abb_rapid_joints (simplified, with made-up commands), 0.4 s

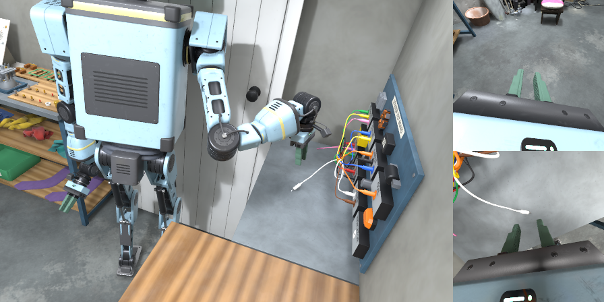R joints -47 11 86 121 52 -106 63, -112 -622 954, -8 -15 -99, -88 47 1, 34. L joints 17 12 -117 23 93 -58 -3, -120 326 504, -80 26 -55, 42 89 -19, 22. Torso joints 513. Base. Camera -1047 -377 1598, 82 2 -58, 10 -99 11
T_ROB_R: MoveAbsJ [-46.6,10.7,86.3,121.1,51.9,-105.6,63.3], v10, fine, tool0;
T_ROB_R: g_MoveTo 34.4;
T_ROB_L: MoveAbsJ [17.0,12.0,-116.7,23.4,92.7,-58.3,-2.6], v10, fine, tool0;
T_ROB_L: g_MoveTo 22.0;
Set_torso [513.0];
Set_base [0.0,0.0,0.0];

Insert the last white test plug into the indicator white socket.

T_ROB_R: MoveAbsJ [-46.1,12.6,81.4,115.8,49.8,-106.0,98.4], v80, fine, tool0;
T_ROB_L: MoveAbsJ [16.9,11.9,-116.7,23.2,92.8,-58.3,-2.7], v10, fine, tool0;
